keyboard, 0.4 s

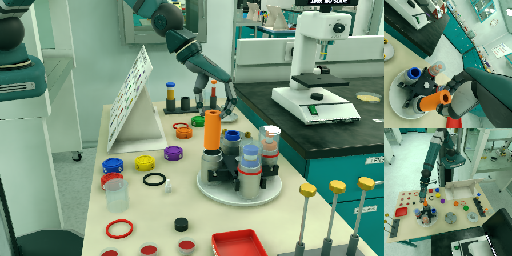R 53 280 771, -3 98 -17, 99 0 -16, 33, tips 16 22 124, 21 70 125, 4 70 125. Base. Camera 485, 0 39 92, 100 0 0

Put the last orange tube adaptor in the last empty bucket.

> d1 f7 w2 x15
